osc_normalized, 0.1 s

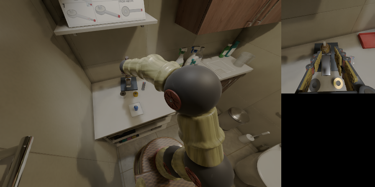R 705 143 219, 69 -6 -72, -9 -100 0, 42. Base. Camera 49 177 756, 60 -13 -79, -21 -98 0

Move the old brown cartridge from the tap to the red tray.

[0.069, 0.013, -0.009, -0.011, -0.083, 0.004, 0.45, 0.000, 0.000, 0.000]
